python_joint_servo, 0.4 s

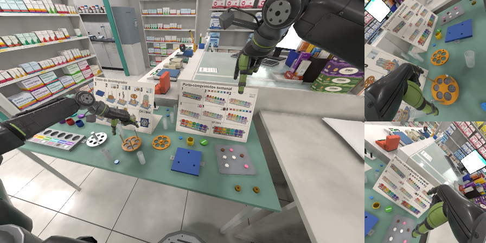R joints 117 28 -84 85 82 -91 57, 543 -97 379, -1 0 -100, 100 0 -1, 72, tips 15 -12 123, 15 105 124, 6 43 75, -10 40 66, -21 39 60. L joints 80 73 -83 85 114 -60 -48, 497 389 105, 0 0 -100, -62 78 0, 70, tips 15 11 123, 15 -104 124, 6 -43 74, -10 -40 66, -21 -39 59. Torso joints 456. Base. Camera 107 18 553, 74 14 -65, 19 -98 0
right.servo_j([2.049, 0.482, -1.466, 1.486, 1.427, -1.587, 0.995])
right.gripper.move(0.072)
right.move_thumb(0.015, -0.012, 0.123)
right.move_index(0.015, 0.105, 0.124)
right.move_middle(0.006, 0.043, 0.075)
right.move_ring(-0.010, 0.040, 0.066)
right.move_little(-0.021, 0.039, 0.060)
left.servo_j([1.404, 1.277, -1.456, 1.477, 1.990, -1.047, -0.839])
left.gripper.move(0.070)
left.move_thumb(0.015, 0.011, 0.123)
left.move_index(0.015, -0.104, 0.124)
left.move_middle(0.006, -0.043, 0.074)
left.move_ring(-0.010, -0.040, 0.066)
left.move_little(-0.021, -0.039, 0.059)
torso.move(0.456)
base.move(0.000, 0.000, 0.000)

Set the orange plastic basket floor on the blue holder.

right.move_index(0.015, 0.106, 0.124)
right.move_ring(-0.011, 0.040, 0.067)
left.servo_j([1.366, 1.272, -1.460, 1.472, 1.994, -1.009, -0.862])
left.move_thumb(0.015, 0.012, 0.123)
